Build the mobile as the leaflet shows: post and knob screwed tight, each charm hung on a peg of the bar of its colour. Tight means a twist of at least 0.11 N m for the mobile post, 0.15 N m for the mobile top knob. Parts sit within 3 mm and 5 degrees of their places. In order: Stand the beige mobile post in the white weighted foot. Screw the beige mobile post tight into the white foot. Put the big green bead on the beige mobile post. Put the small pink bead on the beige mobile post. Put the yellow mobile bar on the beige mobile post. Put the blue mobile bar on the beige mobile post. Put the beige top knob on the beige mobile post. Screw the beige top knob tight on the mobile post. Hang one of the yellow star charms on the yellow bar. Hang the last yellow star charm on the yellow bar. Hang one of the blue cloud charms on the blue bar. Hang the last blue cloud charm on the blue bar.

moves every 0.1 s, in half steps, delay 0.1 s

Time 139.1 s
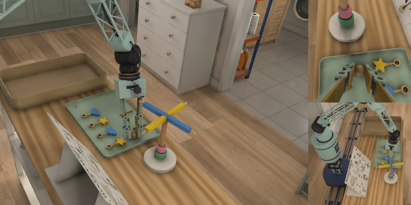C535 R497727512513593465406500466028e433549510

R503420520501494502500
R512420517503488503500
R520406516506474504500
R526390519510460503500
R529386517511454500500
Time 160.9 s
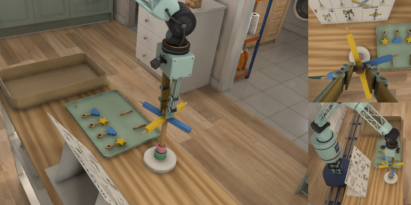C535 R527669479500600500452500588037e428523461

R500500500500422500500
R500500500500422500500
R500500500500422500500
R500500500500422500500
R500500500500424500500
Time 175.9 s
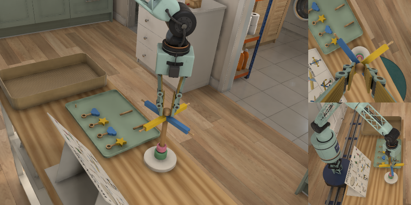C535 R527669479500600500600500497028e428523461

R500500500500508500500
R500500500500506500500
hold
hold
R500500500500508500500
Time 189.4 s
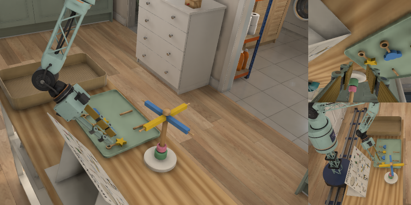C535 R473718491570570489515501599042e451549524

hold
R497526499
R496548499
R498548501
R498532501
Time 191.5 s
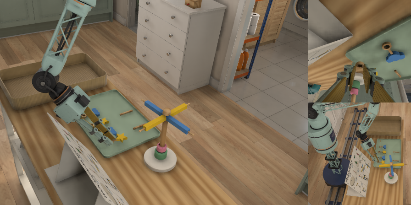C535 R473718489568572488519499598022e453548522

R513464470517544517500
R512466473520546521500
R514468474522546520500
R514470472526546519500
R512472475527546518500
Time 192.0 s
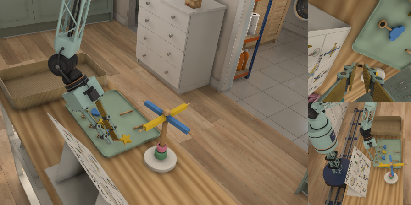C535 R476709481551583478555488583022e449522507

R512472475527546518500
R510472475527544518500
R513474476529544515500
R512476475529544515500
R512476475531542517500
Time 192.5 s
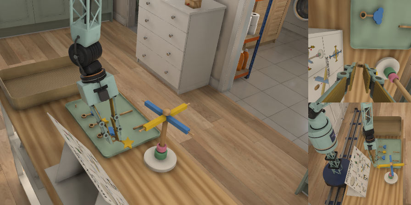C535 R479702474529594483586483547022e448504486

R513476476531540515500
R511480482525532512500
R510484486520524510500
R511488488518522509500
R511486488518524509500
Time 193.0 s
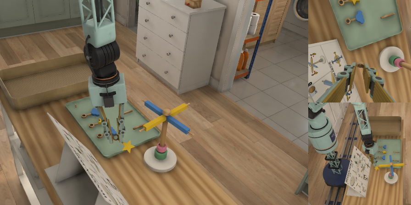C535 R482696469513599499598487512022e448497465

R513482483524530513500
R509480478531536517500
R519474474535540515500
R515476476537538515500
R516478478538538517500
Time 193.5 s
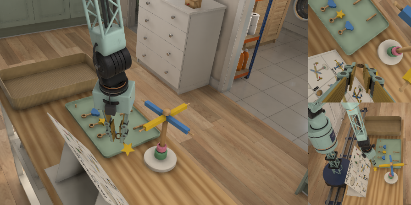C535 R484691464504598518598500479022e448495447

R513478476538538517500
R513480476539536516500
R513480476541536515500
R512480475541536515500
R512480475543534515500
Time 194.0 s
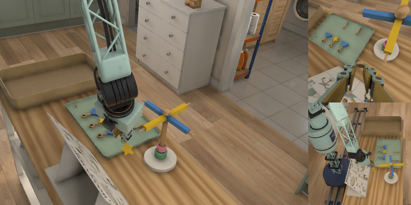C535 R488685458501587549583526451022e450499422

R513480476543534515500
R515480476543534515500
R515482476545532514500
R515482476544528512500
R519482476535522509500
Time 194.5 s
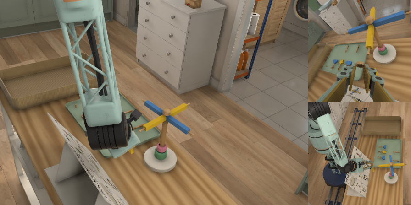C535 R491679451509565576559558443022e452511398

R521488480525514506500
R522502497
R524514509
R515512512500502500500
hold
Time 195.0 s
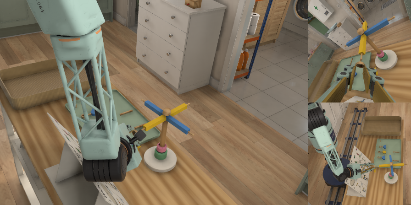C535 R497677448514550585550571450022e455521388

hold
R505500509498502501500
R515500518497502503500
R521500524
R522500520
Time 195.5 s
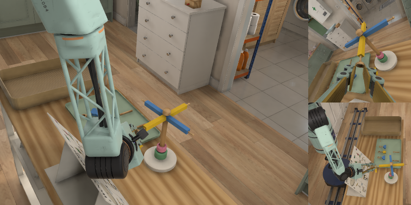C535 R499678451515551585548571448022e455521391

R515504514
R508508510
hold
hold
hold
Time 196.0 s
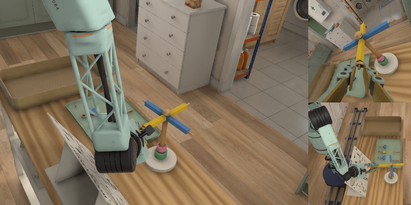C535 R503678454515551584548571448022e457522394

hold
R500502500501500502518
hold
hold
hold
hold
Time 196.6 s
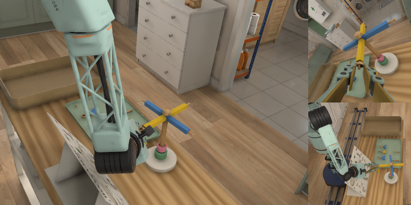C535 R503678454515551585548571448022e457522394

hold
hold
hold
hold
hold
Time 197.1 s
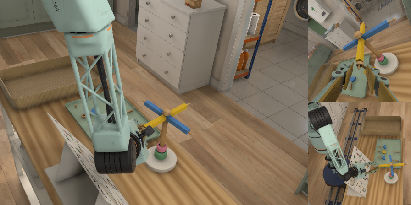C535 R503679454515551584547571448041e457522394

hold
hold
hold
R483478481500500500505
R466462463495496498500
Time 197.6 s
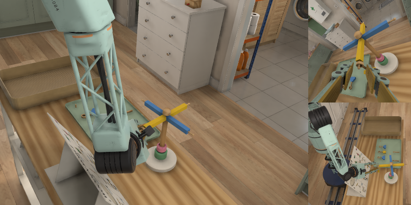C535 R503679454515551584547571448041e457522394

R457474473480486492500
R460500501468474486500
R462514518461464484497
R458514514459462485500
R463514515459462485500
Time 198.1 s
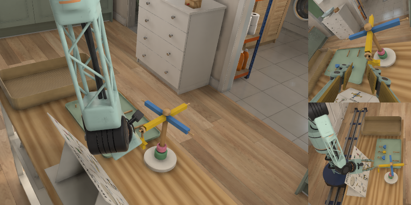C535 R492675451509566575563555445046e450507399

R466514518459460485500
R469514519461458484500
R470516523462458483500
R473516526465456485500
R472516529465456485500
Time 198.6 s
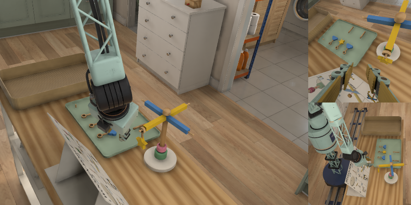C535 R483679455500587550588524459043e446494419

R476516528467456484500
R476516528469454483500
R478516529469454483500
R479516531471454485500
R480516533473452484500
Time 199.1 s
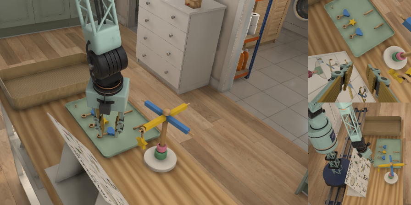C535 R476684462499597524600502496043e444488442

R480518533473452484500
R480518533473452484500
R480518533476452485500
R479520531480454486500
R481520530482458485500
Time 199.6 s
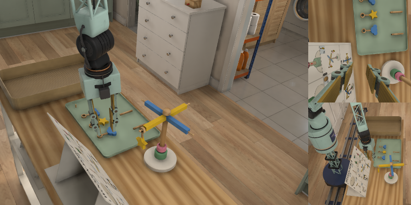C535 R472688471509600503590491542043e441488464

R480518533482456485500
R482518534482452485500
R483518536482452485500
R483518538484452484500
R484518539486450484500
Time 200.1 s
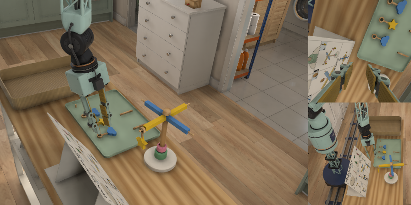C535 R467693480524597494561490579043e440493483

R484518539488450483500
R483520542488450483500
R484520544490450482500
R482522546493450481500
R482524546495450480500
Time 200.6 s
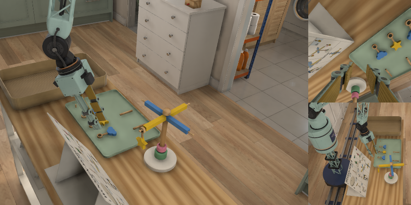C535 R462698492541591498515495599043e442503500

R479524550497448480500
R480526553502448480500
R479528556505450479500
R478530558509450476500
R478532558512454475500
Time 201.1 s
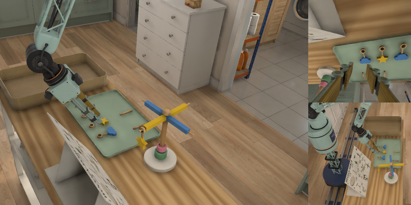C535 R457704506553583518467500594043e449524510

R479530554517462475500
R480532552515474482500
R481536549
R485540537
R493540517
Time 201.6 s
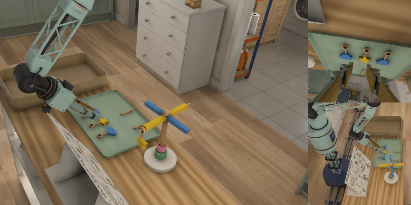C535 R451713521558571540442501581043e456552517

R499526503
R500510500
hold
hold
R497524497
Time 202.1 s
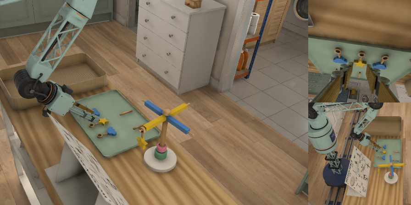C535 R450718523558570541442501581043e456560521

R494546496
R497546499
R497532499
R497516499
R500508500501500502500
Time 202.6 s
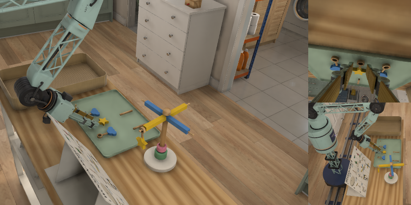C535 R449727523558570541442500581043e458570521

hold
R500500500
hold
R500500500500500500473
hold
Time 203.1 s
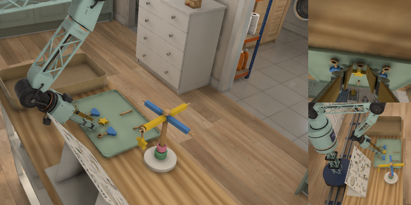C535 R449728523557571541442500581043e459571521

hold
hold
hold
hold
hold
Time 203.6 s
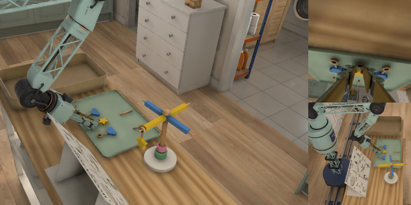C535 R449728523557571541442500581023e459571521

R500500500500500500492
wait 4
R506468500
R515438501
R530432502496496499500
R544440506494488496500
R556442508487474488500
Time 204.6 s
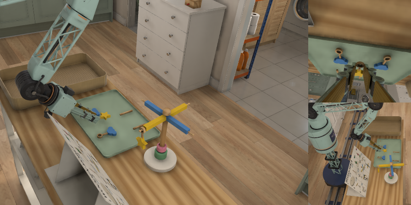C535 R452718523558571541441501581023e457557518

R559440505480462479500
R561442506477456476500
R561444504479456476500
R557446506479458476500
R555448506478458474500
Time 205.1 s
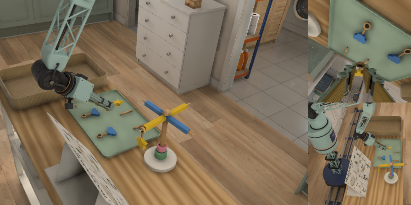C535 R468702525556568547421527554023e458533501

R555450506477458472500
R554452502477458472500
R554454502477460472500
R554456502477462472500
R553458501477462470500
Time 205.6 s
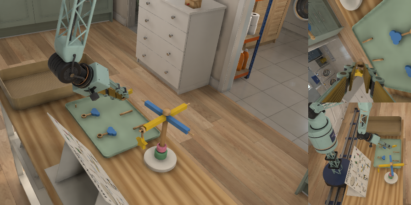C535 R484689527553565554419557511023e455517487

R554460498476462468500
R556464495474462469500
R557468495474464469500
R556470491474466469500
R556472491472466469500
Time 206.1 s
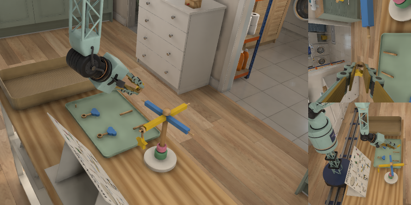C535 R499678526551563558443576468023e452507476

R557474488472466469500
R557476487472466469500
R558482484471466470500
R557484482471466470500
R557486480471468470500
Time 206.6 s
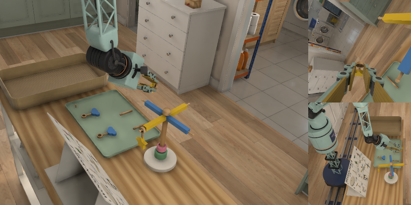C535 R515672523550564559484573434023e451502469

R556490478470468468500
R555494476468468469500
R557496474469468471500
R557496474467468471500
R555500475467468471500
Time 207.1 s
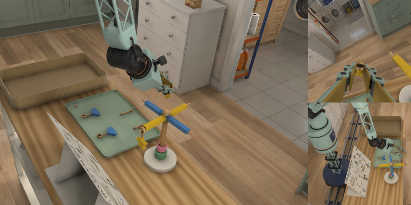C535 R531670517549566556528549418023e452502463

R555502475467468471500
R554502473467468473500
R550502474468472475500
R545504476471476478500
R545512476483486487500
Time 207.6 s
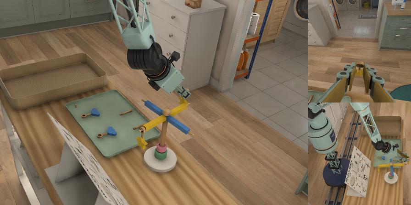C535 R546670510549570551563512423023e454504460

R544520474494496494500
R526528478499500496500
R502532487
R496520495
R497506499
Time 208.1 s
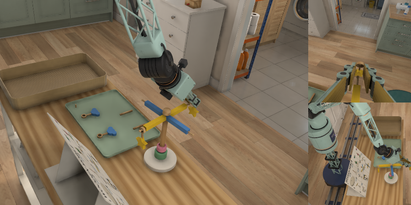C535 R554676504550571549569502428023e458511457

hold
hold
R492502496498498501500
R483502489497496499500
R480500484
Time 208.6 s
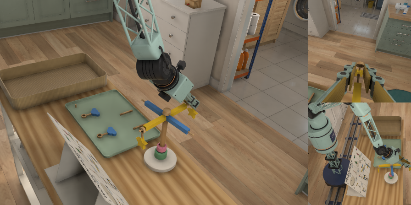C535 R553677504550571549569501428023e458511457

R481500483
R481500483
R481500483
R483500483
R483502483
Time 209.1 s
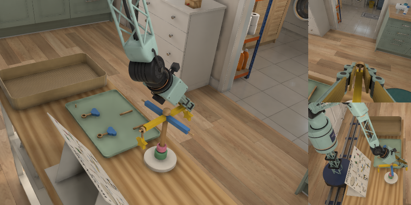C535 R548677499550571549570500428023e458509453

R487504488
R494508496
hold
R500502500
hold
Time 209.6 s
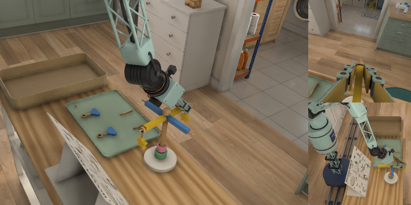C535 R545678496550571549570500428023e458509451

hold
hold
R500502500500500500517
hold
hold
hold
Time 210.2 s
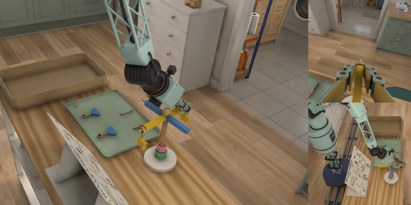C535 R545678496550571549570500428030e458509451

hold
hold
hold
R485468486
R469436477501500502505
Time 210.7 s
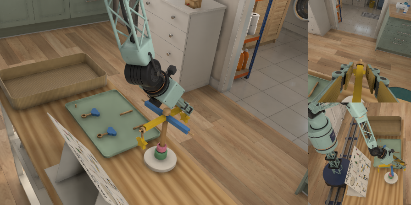C535 R545678496550571549570500428040e458509451

R454426490506504504500
R453438518512512509500
R456456545522520516500
R454464556533528522497
R456478562537530527500
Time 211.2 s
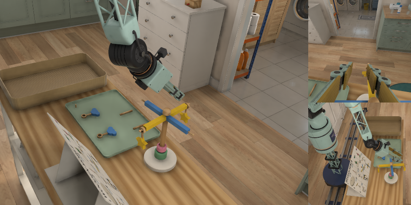C535 R532661499551569551559515421045e447494452

R452486563538530529500
R446496557536530530500
R443508549534528531500
R441520544535528532500
R439524536533528533500
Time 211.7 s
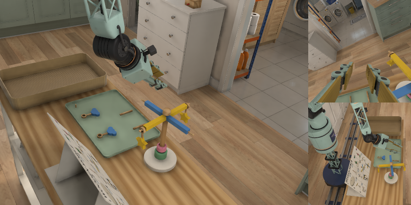C535 R520659513549565557528550418042e444491460

R439528532531528534500
R438532530530528536500
R439536525528528537500
R441538520527530535500
R441538519527530535500
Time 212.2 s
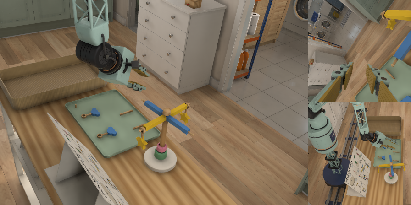C535 R501668522546564561479575437042e447496467

R441540519525530536500
R440542517524530538500
R440542517523530536500
R440542517523530536500
R438542517523532536500
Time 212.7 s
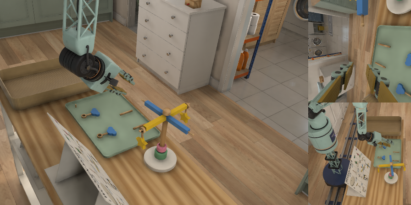C535 R484679527543565563438572468042e452505474

R438544517521532537500
R438544517521532537500
R436544516519532538500
R436544518519532538500
R434546519519534538500
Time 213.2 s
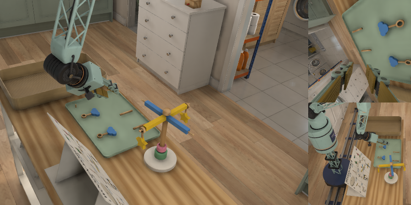C535 R467691531540567563412547506042e456518485

R436548518519534536500
R432548517517534536500
R432548517517534536500
R438546517514530533500
R446544515512524528500
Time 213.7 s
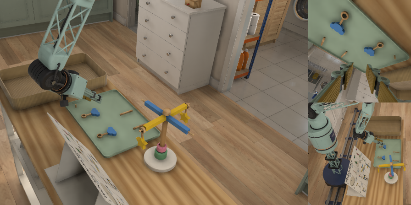C535 R449704536537570561410510542042e458534500

R450544513507514514500
R455544511501504504500
R472542510
R488536502
R496524499
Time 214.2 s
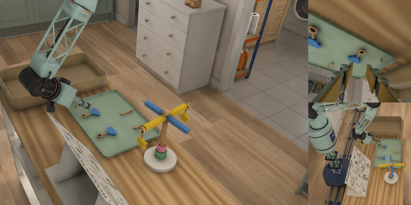C535 R438716539536571561414500551042e458552514

hold
hold
hold
R503524501
R503548501
